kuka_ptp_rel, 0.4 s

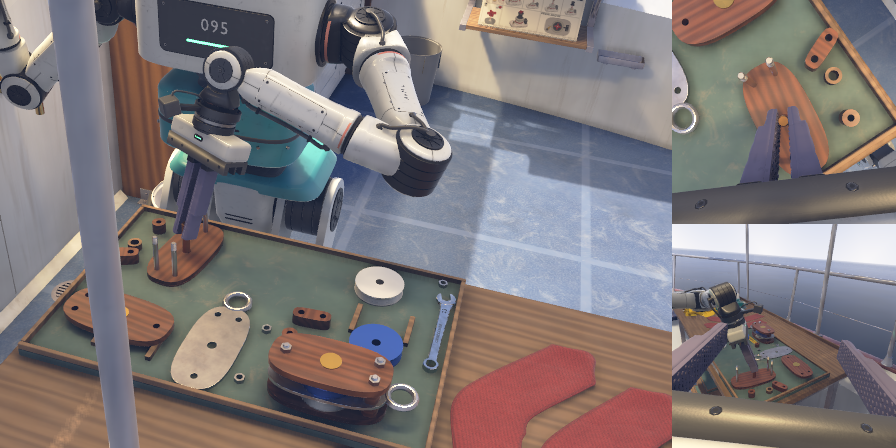R joints -4 40 80 138 -45 89 -6, 252 -279 332, 60 80 -7, 79 -60 -7, 128. L joints 77 30 -71 127 -111 98 64, 394 52 65, 30 -15 -94, -45 -89 0, 11. Torso joints 298. Base. Camera 1278 471 770, -80 -17 -58, -26 96 8

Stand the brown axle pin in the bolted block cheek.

L: PTP_REL {A1 -0.60, A2 0.23, A3 -0.55, A4 0.12, A5 -0.86, A6 -0.48, A7 -0.10}
L: GRIP(6.6)
